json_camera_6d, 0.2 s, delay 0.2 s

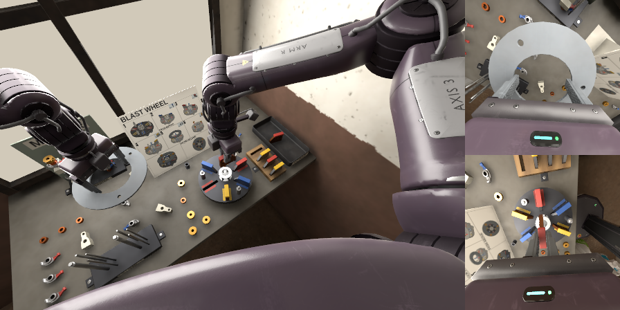R -23 4 603, 0 56 83, 53 70 -48, 13. L -356 58 548, 0 56 83, 41 -75 51, 96. Base. Camera 1477, 0 -56 -83
{"right": {"position": [-0.023, 0.004, 0.603], "rotation": [0.850, -0.434, 0.298, 0.527, 0.703, -0.477], "gripper": 0.013}, "left": {"position": [-0.356, 0.058, 0.548], "rotation": [-0.911, -0.341, 0.231, 0.412, -0.753, 0.513], "gripper": 0.096}, "base": [0.000, 0.000, 0.000]}

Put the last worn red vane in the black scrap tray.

{"right": {"position": [0.074, -0.053, 0.642], "rotation": [0.898, -0.363, 0.249, 0.441, 0.745, -0.501], "gripper": 0.000}, "left": {"position": [-0.356, 0.056, 0.546], "rotation": [-0.911, -0.341, 0.230, 0.411, -0.753, 0.513], "gripper": 0.110}, "base": [0.000, 0.000, 0.000]}
